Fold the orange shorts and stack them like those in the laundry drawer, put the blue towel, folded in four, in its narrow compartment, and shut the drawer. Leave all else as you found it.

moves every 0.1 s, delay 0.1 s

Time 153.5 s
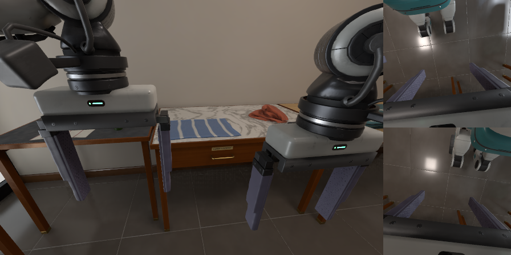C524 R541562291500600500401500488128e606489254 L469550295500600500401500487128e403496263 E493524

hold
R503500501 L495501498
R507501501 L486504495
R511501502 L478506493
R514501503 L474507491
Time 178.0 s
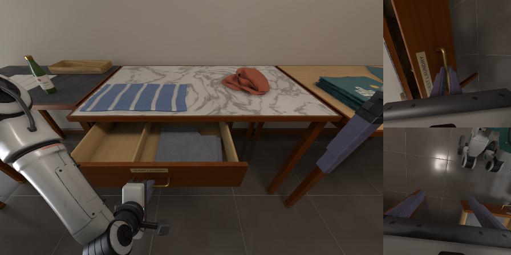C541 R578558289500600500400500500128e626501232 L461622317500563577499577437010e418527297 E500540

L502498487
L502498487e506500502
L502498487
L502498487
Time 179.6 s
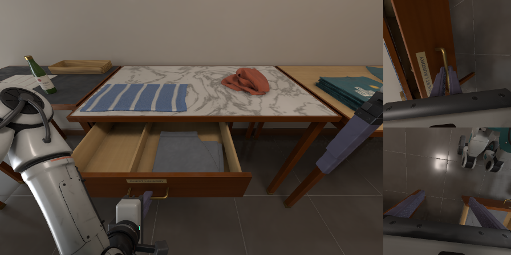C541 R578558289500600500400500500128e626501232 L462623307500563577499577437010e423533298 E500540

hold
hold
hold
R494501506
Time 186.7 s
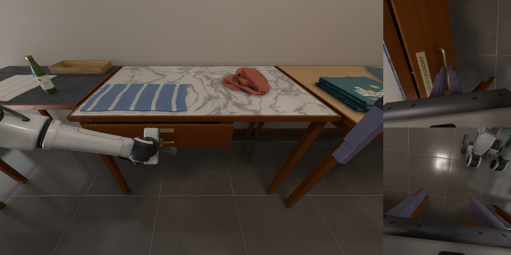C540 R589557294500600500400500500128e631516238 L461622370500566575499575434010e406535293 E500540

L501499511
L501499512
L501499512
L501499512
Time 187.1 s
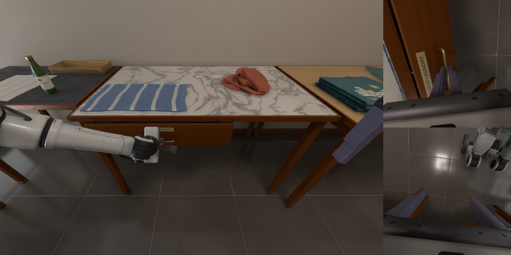C540 R589557294500600500400500500128e631516238 L461622372500566575499575434010e406535294 E500540

L501499512
L501499511
L501499511
L501499512
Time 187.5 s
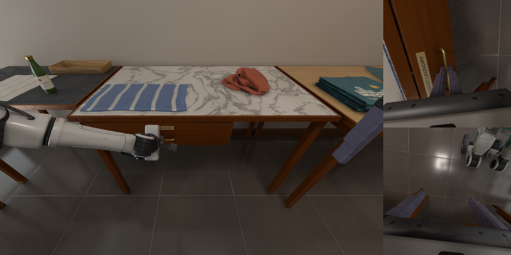C540 R589557294500600500400500500128e631516238 L461622375500566575499575434010e407535294 E500540

L501499512
L501499511
L501499511
L501499510
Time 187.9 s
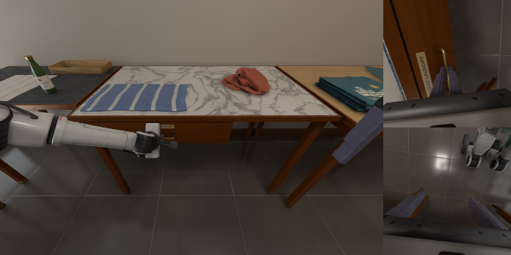C540 R589557294500600500400500500128e631516238 L461622377500566575499575434010e408535295 E500540

L501499510
L501499510
L501499512
L500501501500500500500
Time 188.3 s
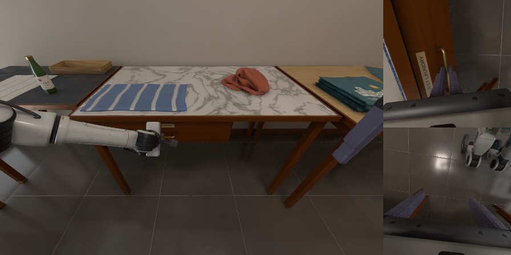C540 R589557294500600500400500500128e631516238 L462622379500566575499575434010e409536295 E500540

L501500501501500499500
L501500501
hold
hold
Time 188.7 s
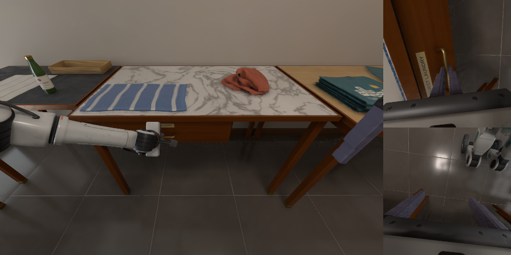C540 R589557294500600500400500500128e631516238 L461622379500566575499575434010e408536295 E500540

hold
L500500500500500500500
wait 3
L500500500500500500510
L500500500500500500507
hold
hold
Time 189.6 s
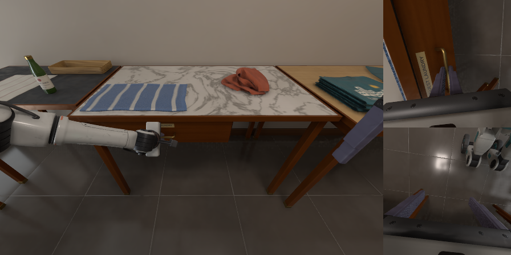C541 R589557294500600500400500500128e631516238 L461622379500566575499575434019e408536295 E500540

L500500500500500500514
hold
hold
hold
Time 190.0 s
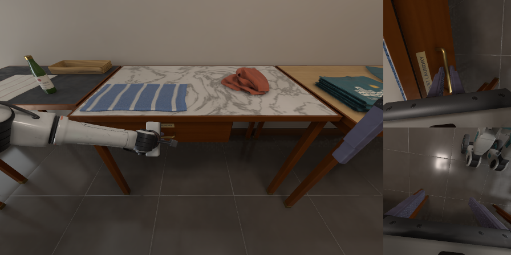C541 R589557294500600500400500500128e631516238 L461622379500566575499575434017e408536295 E500540

hold
hold
L500500499500500500506
L501495494501500499500
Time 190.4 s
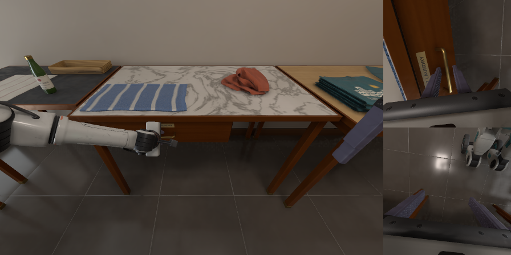C541 R589557294500600500400500500128e631516238 L461622379500566575499575434034e408536295 E500540

L501487486502500499505
L501480479
L500476474501499500505
L500478474
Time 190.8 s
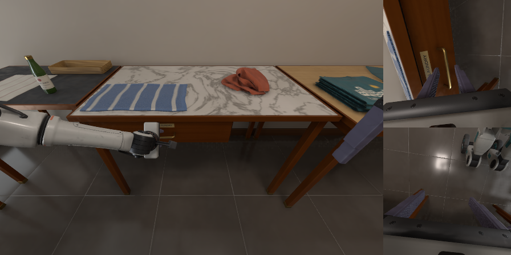C541 R589557294500600500400500500128e631516238 L462616372501564577500577436049e403532292 E500540

L500481478501500500505
L498486483500502501500e492486494
L495490486498504502505e489485492
L493491488496507503500
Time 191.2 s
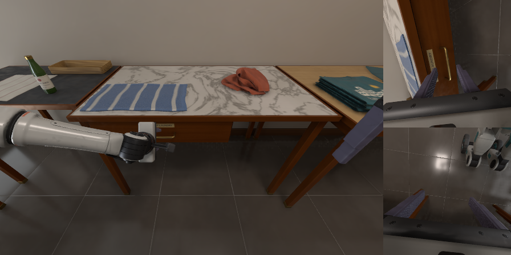C541 R589557294500600500400500500128e631516238 L462608363502563577499577437055e399528290 E500540

L493491487495508504505e482490487
L492489485495509504500e479493484
L491488484495510505505e478493482
L490487483495511505500e480490481
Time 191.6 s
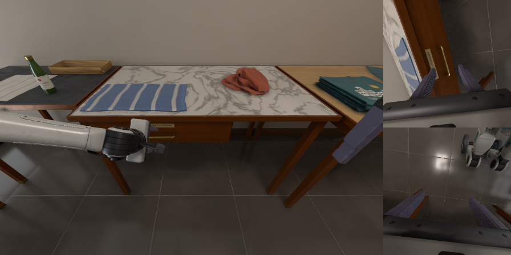C541 R589557294500600500400500500128e631516238 L458604357507569573488573432065e392523284 E500540

L490487482495512505505e480489479
L489485480494512506500e480490478
L489485479494513506505e479495476
L488484478493514506500e480495475
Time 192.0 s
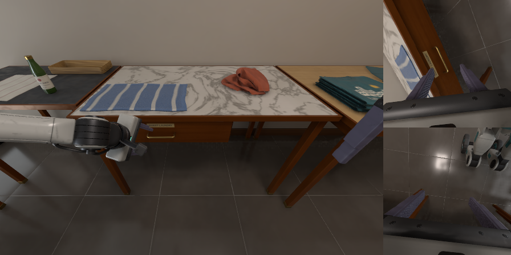C541 R589557294500600500400500500128e631516238 L454598349513575565470566431075e383519275 E500540

L486484477493514507504
L486482476493514507500
L486482475493515508505
L485482475493515508500
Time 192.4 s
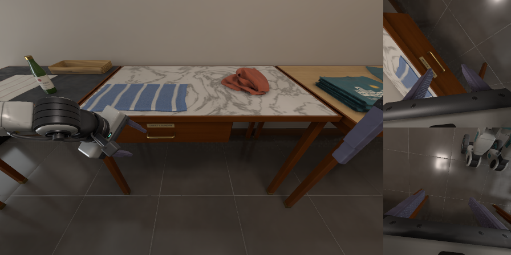C541 R589557294500600500400500500128e631516238 L448591339518582554450555433084e375516264 E500540

L484482475492515507505
L484482474492516507500
L485482474492516508505
L485482474493515508500
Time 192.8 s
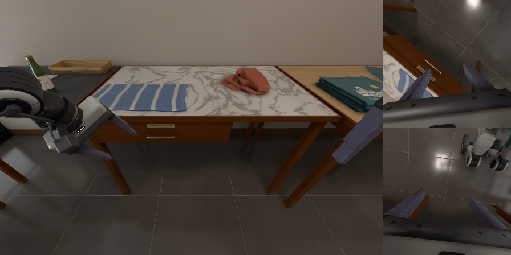C541 R589557294500600500400500500128e631516238 L441583328520589541430542442094e369515254 E500540

L484481475493515508505
L483482476492515507500
L484482476492514507505e499494492
L484483477493514507500
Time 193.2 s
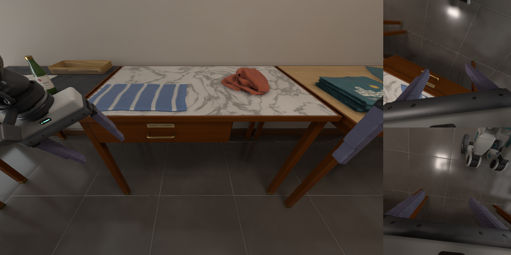C541 R589557294500600500400500500128e631516238 L435575317518595527414528457104e367515249 E500540

L484483478493514507505
L485484479493513507500
L486485480494512507505
L487486481495511506500
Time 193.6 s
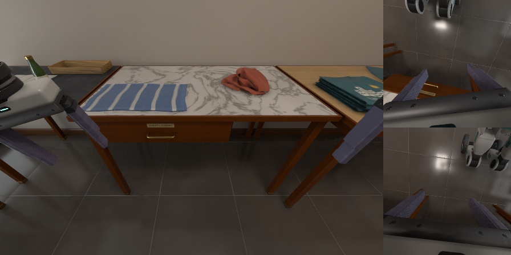C541 R589557294500600500400500500128e631516238 L428567307513598514405516473114e367513246 E500540

L488486482495510505504
L489487483495510505500
L490489485495509505505
L490490487495508504500
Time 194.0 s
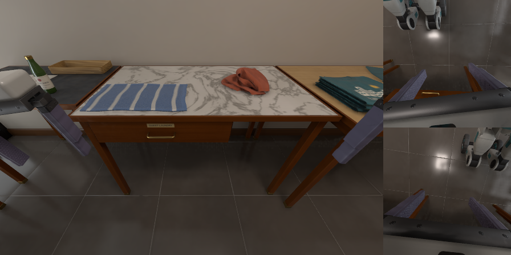C541 R589557294500600500400500500128e631516238 L423561299506600505401507489123e367512244 E500540

L491490488496507504500e502494498
L494494492498505503500e502494498
L498498497499502501500
hold
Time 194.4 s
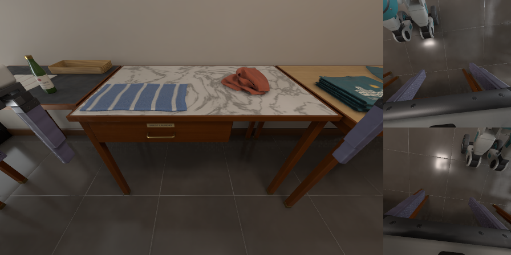C541 R589557294500600500400500500128e631516238 L419557294501600500400501499128e367510244 E500540

L500500500
hold
hold
R501500500
R502500499500501500500
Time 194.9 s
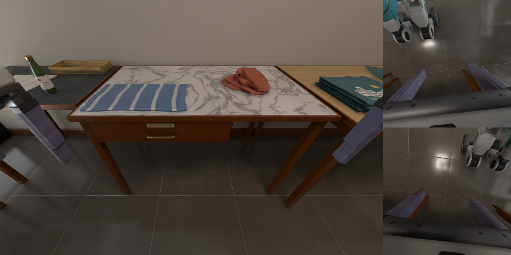C541 R589557294500600500400500500128e631516238 L419557294501600499400501499128e367510244 E500540

R503500499
R503500498500502500500
R504499498500502500500e501498494
R506499497500503500500e501498492
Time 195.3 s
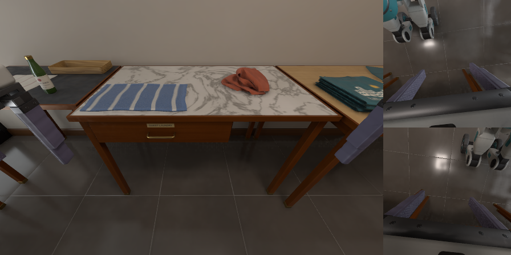C541 R590557294499600500400499503128e631517237 L419557294501600499400501499128e367510244 E500540

R506499497501503501500e502502492
R506501496501503501500e502503492
R507501496500504501500e502502491
R507501496500504501500e502503491
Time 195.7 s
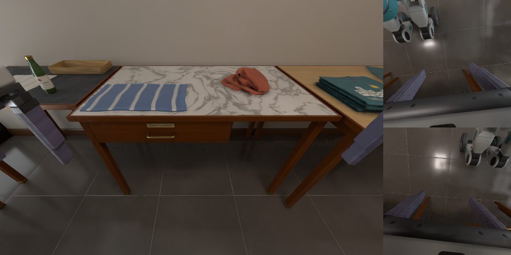C541 R593557292498600501400498507128e632517234 L419557294501600499400501499128e367510244 E500540

R507501495500504501500e502504492
R507501495500504502500e502504491
R506502495500504502500e503506489
R505503495500504503500e502506491
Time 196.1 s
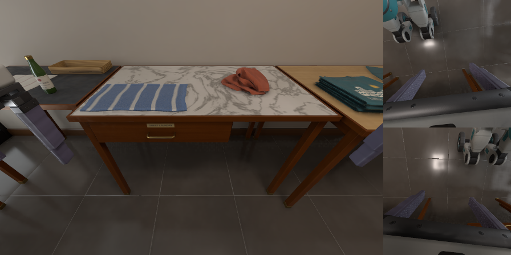C541 R596558290496600501401496514128e633519230 L419557294501600499400501499128e367510244 E500540

R505504495500504503500e503510491
R504504496500504503500e502509494
R502505496500503503500e502510494
R500505497500503504500e502510494
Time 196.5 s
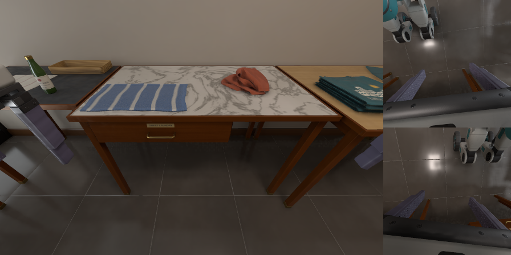C541 R598559288491600502402491519128e634523226 L419557294501600499400501499128e367510244 E500540

R499505498500502504500e502511496
R497505498500501504500e502512497
R495506499500501505500e502514499
R494506500500501505500e502511501
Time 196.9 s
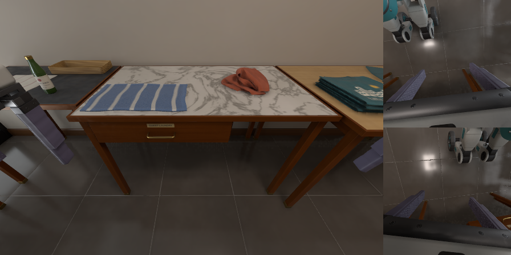C541 R597562287485599503404484522128e635528224 L419557294501600499400501499128e367510244 E500540

R493506501500500504500e501510504
R491505502500499503500e500511506
R489505502499498504500e500512507
R489503503500497503500e500509509 Le501499500
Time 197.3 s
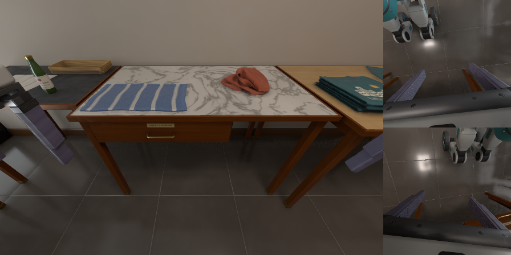C541 R593564288479598502405478522128e635534226 L419557294501600499400501499128e367510244 E500540

R488503504500497502500e500508511
R486501505500496502500e499506513 Le501499500
R486501505500496502500e500503514
R487499505500496501500e499502514
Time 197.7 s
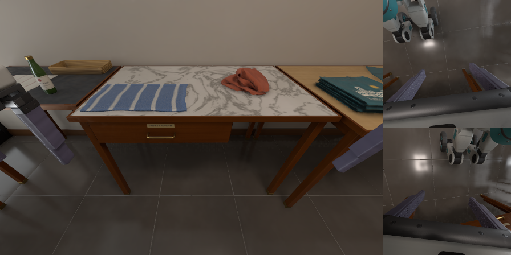C541 R588565290475597501405475517128e635537230 L419557294501600499400501499128e367510243 E500540

R487499504500496500500e498500513 Le501498500
R488499504500496499500e498497513
R489498504500496498500e497496513 Le500504502
R490497504500496498500e497495513
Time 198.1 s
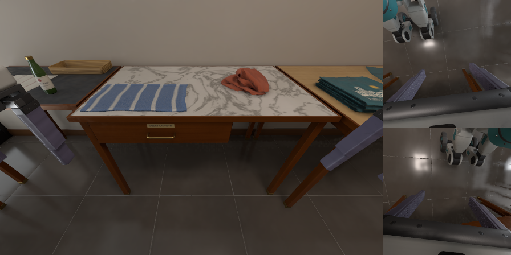C541 R582565291476597499404476511128e634538237 L419557294501600499400501499128e367510243 E500540

R490496503501496498500e497494512 Le501501501
R492496503500496497500e497490510 Le500499499
R493496502500496496500e497489509
R494495502501497496500e497489508
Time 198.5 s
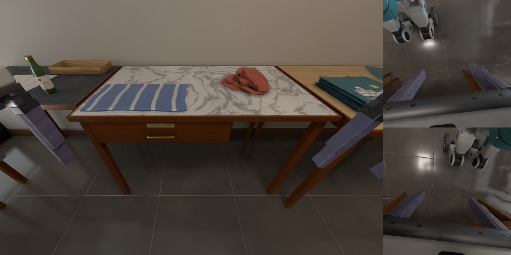C541 R578563293480598498402480505128e633534242 L419557294501600499400501499128e367510244 E500540

R496496502501498496500e497490507
R498496502500498495500e497488507
R498495502500498495500e497487506
R498495501501499496500e497488504
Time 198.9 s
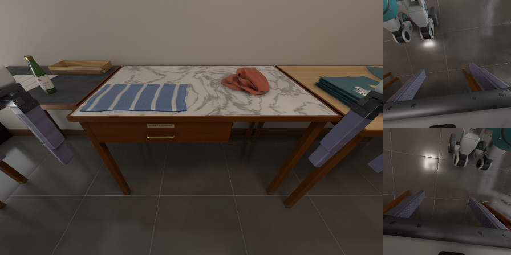C541 R577561294487599498401487501128e631529246 L419557294501600499400501499128e367510243 E500540

R500496501501499496500e498490502
R501496501501499496500e497490503
R501496501501500496500e498490501
R501496500500500496500e498491502
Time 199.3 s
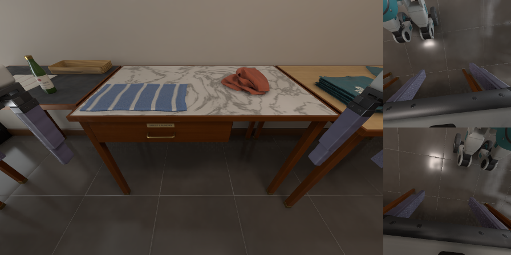C541 R577559294493600499400493500128e630524247 L419557294501600499400501499128e367510244 E500540

R501496500500500497500e498491501
R501497500500500497500e499493500
R501498500e499495500
R501498500500500498500e499495500
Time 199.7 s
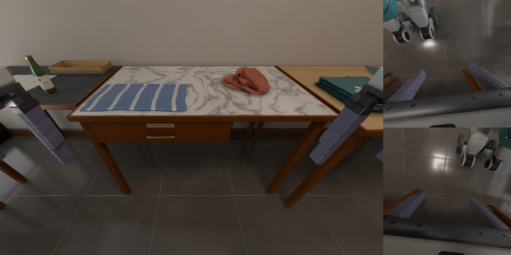C541 R577558294498600499400498500128e629520248 L419557294501600499400501499128e367510244 E500540

R501498500
R501499500501500499500
hold
R500500500500500500500
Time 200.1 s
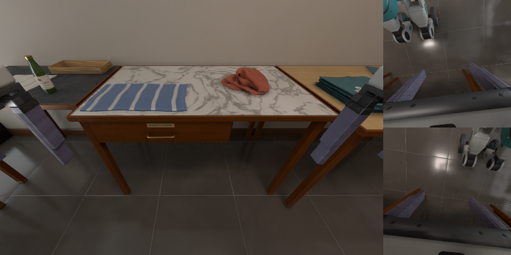C541 R578557294500600500400500500128e629519248 L419557294501600499400501499128e367510243 E500540

hold
hold
hold
R500498500 L500498500
R500493500e500492500 L500493500e500494501
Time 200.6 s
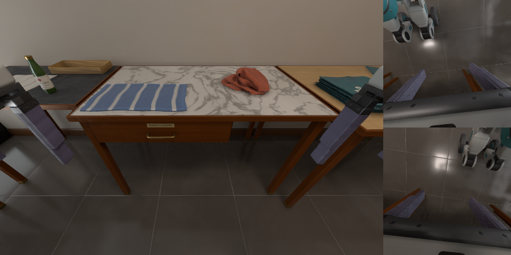C541 R578557294500600500400500500128e629519248 L419557294501600499400501499128e367510244 E500540

R500486500e500485499 L500486500e500486500
R500481500e500481500 L500481500e500481500
R500477500e499479501 L500477500e501479501
R500476500e499479501 L500476500e501479501
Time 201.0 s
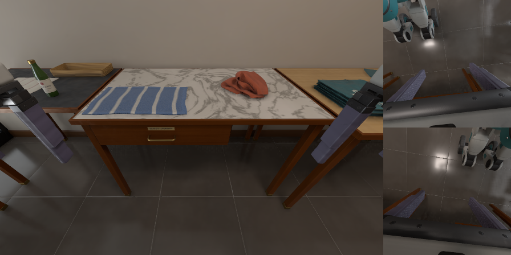C541 R578556294500600500400500500128e629520248 L419556294501600499400501499128e367511244 E500540

R500479500e500481501 L500479500e500480500
R500480500e500480500 L500481500e500480500
R500480500e500480500 L500481500e500480500
R500481500e500481500 L500481500e500481500
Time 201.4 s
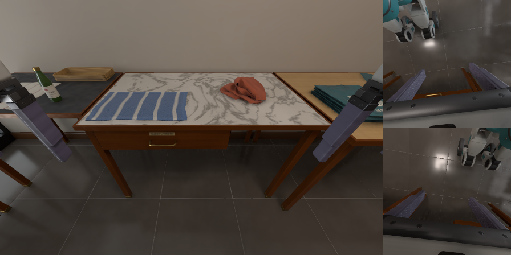C541 R578555294500600500400500500128e628519248 L419555294501600499400501499128e367510244 E500540

R500481500e500481500 L500480500e500481500
R500482500e500481499 L500481500e500481500
R500481500e500481500 L500481500e500481500
R500481500e500481500 L500481500e500481500
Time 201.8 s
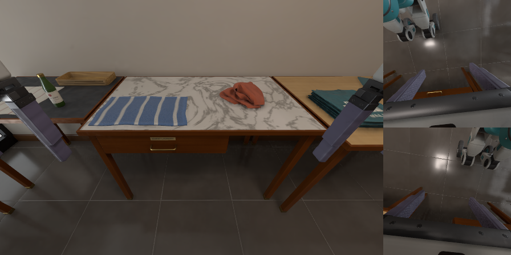C541 R577555294500600500400500500128e628519248 L419555294501600499400501499128e367510244 E500540

R500481500e500481500 L500482500e500481500
R500482500e500481500 L500483500e500481500
R500482500e500481500 L500481500e500481500
R500481500e500481500 L500481500e500481500
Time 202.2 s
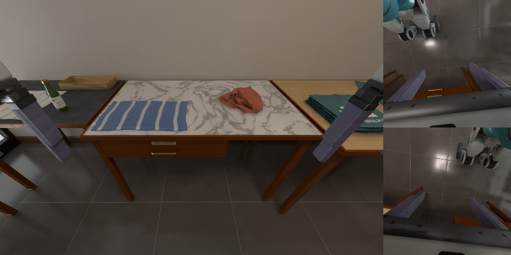C541 R578555294500600500400500500128e629519248 L419555294501600499400501499128e367510244 E500540

R500482500e500481500 L500483500e500482500
R500487500e501483499 L500487500e499483500
R500494500e501489499 L500493500e499489500
hold
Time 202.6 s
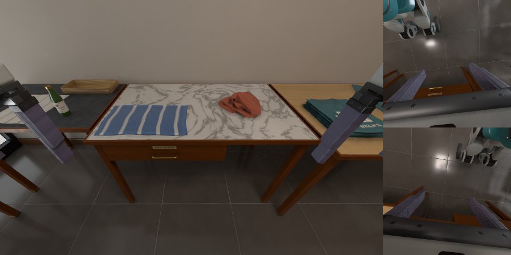C541 R578557294500600500400500500128e629520248 L419557294501600499400501499128e367511244 E500540

R500500500
hold
hold
hold
B500500496
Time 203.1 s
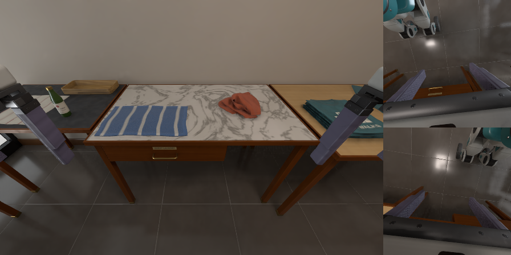C541 R578558294500600500400500500128e629519248 L419557294501600499400501499128e367510244 E500540

B500500487
B500500475
R501500500 B500500463
B500500452
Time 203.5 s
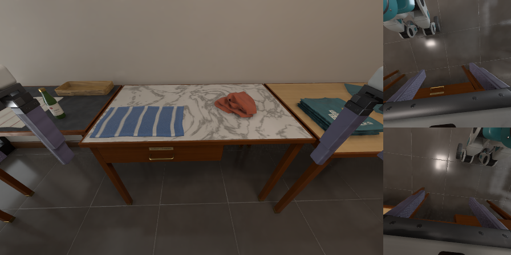C541 R578557294500600500400500500128e629519248 L419557294501600499400501499128e367510244 E500540

R501500499 L501500500 B500500443
B500500435
B500500429
B500500425
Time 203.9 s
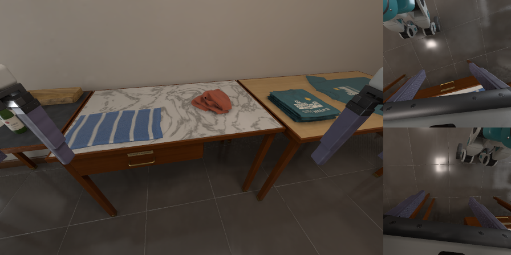C541 R578558294500600500400500500128e629519247 L419557294501600499400501499128e367510244 E500540

B500500423
L501499501 B500500423
R501500500 B500500426
L500500500 B500500432
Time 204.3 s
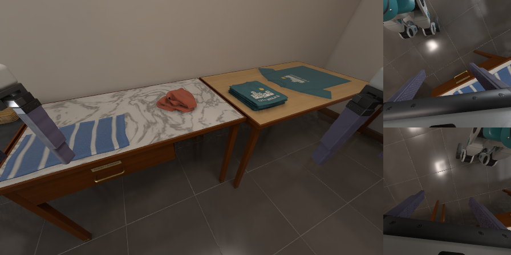C541 R578558294500600500400500500128e629519247 L419557294501600499400501499128e367510244 E500540

B500500438
R499499500 B500500446
B500500456
B500500468
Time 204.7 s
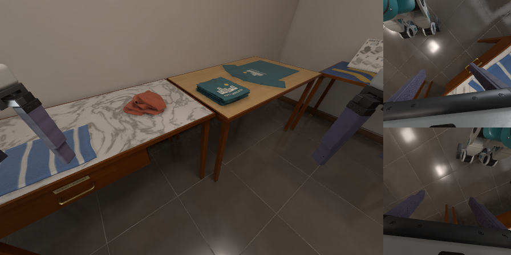C541 R578558294500600500400500500128e629519247 L419557294501600499400501499128e367510244 E500540

R499500500 L499500499 B500500480
hold
R499500501 L499500499 B504500499
L499500500 B512500501
